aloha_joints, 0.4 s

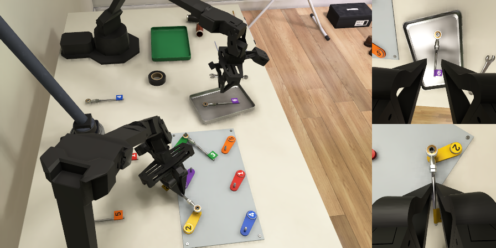R joints 68 14 117 -26 68 -45, 251 -217 33, 29 -39 -88, -80 -60 0, 5. L joints 43 37 61 5 85 43, 422 106 86, -11 -3 -99, -1 100 -3, 24. Camera 204 -652 801, 9 65 -75, 99 -12 1
[0.750, 0.645, 1.071, 0.096, 1.485, 0.748, 0.36, 1.191, 0.237, 2.039, -0.459, 1.186, -0.784, 0.08]

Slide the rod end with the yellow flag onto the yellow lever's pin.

[0.750, 0.645, 1.071, 0.096, 1.485, 0.748, 0.36, 1.190, 0.239, 2.040, -0.461, 1.179, -0.784, 0.05]
